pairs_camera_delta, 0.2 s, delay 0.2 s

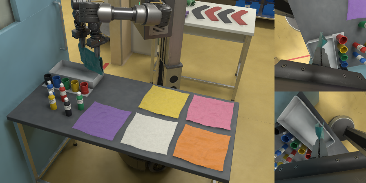R -357 -300 1908, -1 79 61, 74 -41 54, 2. L -247 -227 1815, -1 80 60, -73 40 -54, 2. Base. Camera 1142, 1 -80 -61

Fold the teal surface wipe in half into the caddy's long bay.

R: position x=-46 y=+1 z=+0 rotation rx=+0.1 ry=-8.7 rz=-6.3 grip=-2 | L: position x=-26 y=-12 z=+18 rotation rx=+0.1 ry=-8.5 rz=-6.3 grip=-2 | base forward=+0 left=+0 turn_left=+0.0
